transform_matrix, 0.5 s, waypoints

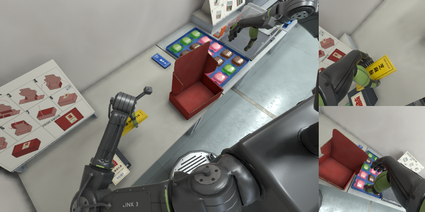R 418 -229 1133, 0 0 -100, 98 17 0, 60, tips 15 9 124, 21 84 125, 4 85 125, -12 85 122, -28 87 109. L 416 291 927, -29 -6 -96, -94 -18 30, 53, tips 15 -6 125, 21 -74 125, 4 -75 125, -13 -75 122, -27 -90 109. Base. Camera 93 329 1597, 42 -24 -87, -49 -87 0
right matrix: -0.174 0.985 -0.004 0.418 0.985 0.174 -0.003 -0.229 -0.003 -0.004 -1.000 1.133; gripper: 0.060; thumb: 0.015 0.009 0.124; index: 0.021 0.084 0.125; middle: 0.004 0.085 0.125; ring: -0.012 0.085 0.122; little: -0.028 0.087 0.109
left matrix: 0.191 -0.938 -0.289 0.416 -0.981 -0.181 -0.062 0.291 0.006 0.296 -0.955 0.927; gripper: 0.053; thumb: 0.015 -0.006 0.125; index: 0.021 -0.074 0.125; middle: 0.004 -0.075 0.125; ring: -0.013 -0.075 0.122; little: -0.027 -0.090 0.109
base: 0.000 0.000 0.000

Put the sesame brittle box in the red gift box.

right matrix: -0.174 0.985 -0.004 0.418 0.985 0.174 -0.002 -0.230 -0.002 -0.004 -1.000 1.133; gripper: 0.061; middle: 0.004 0.084 0.126; little: -0.027 0.087 0.109
left matrix: 0.192 -0.934 -0.302 0.357 -0.981 -0.180 -0.067 0.108 0.008 0.309 -0.951 0.919; gripper: 0.038; thumb: 0.014 -0.026 0.123; index: 0.021 -0.065 0.124; middle: 0.004 -0.070 0.124; ring: -0.013 -0.071 0.121
